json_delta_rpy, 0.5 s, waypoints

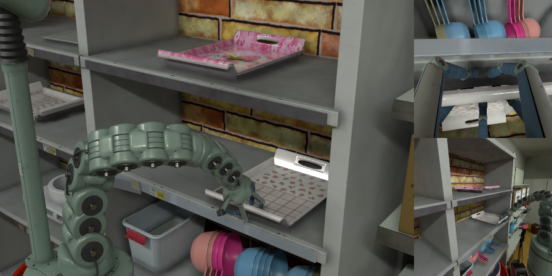R 534 -168 1175, 61 16 -77, 58 58 58, 33, tips 0 -23 191, 20 -7 192, 13 18 192, -13 18 192, -22 -7 192. Camera -682 -1023 2009, 71 60 -37, 64 -77 -1

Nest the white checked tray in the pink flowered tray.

{"arm": {"position": {"x": 2.4, "y": 0.7, "z": -5.3}, "grip": 0.07, "thumb": {"thumb_x": 0.0, "thumb_y": 10.1, "thumb_z": 0.6}, "index": {"index_x": -11.7, "index_y": 3.8, "index_z": 0.1}, "middle": {"middle_x": -6.6, "middle_y": -9.2, "middle_z": 0.1}, "ring": {"ring_x": 6.2, "ring_y": -9.4, "ring_z": 0.0}, "little": {"little_x": 9.8, "little_y": 3.6, "little_z": 0.0}}}
